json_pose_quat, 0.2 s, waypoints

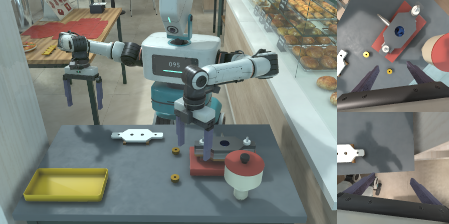R 343 -340 94, 14 1 -99, 8 -100 0, 128. L 543 184 118, 0 0 -100, 46 89 0, 100. Base. Camera 1384 386 788, -81 -27 -52, -31 95 -3
{"right": {"position": [0.343, -0.340, 0.094], "rotation": [0.003, -0.997, -0.039, -0.069], "gripper": 0.128}, "left": {"position": [0.543, 0.184, 0.118], "rotation": [0.002, 0.235, 0.972, 0.001], "gripper": 0.100}, "base": [0.000, 0.000, 0.000]}

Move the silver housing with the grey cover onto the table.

{"left": {"position": [0.526, 0.205, 0.140], "rotation": [-0.002, 0.307, 0.952, 0.000]}}
